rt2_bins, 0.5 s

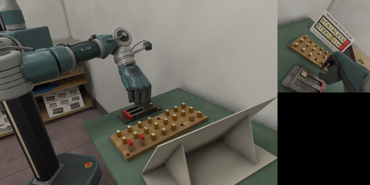R 605 -165 55, -2 0 -100, 68 -73 -1, 6, tips 15 31 124, 15 62 126, 7 43 72, -10 41 65, -22 41 57. Camera 738 -672 353, -24 87 -43, 97 23 -9

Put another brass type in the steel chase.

0 112 47 128 128 125 131 238 128 128 128 128 128 128 128 128 129 128 128 128 128 127 130
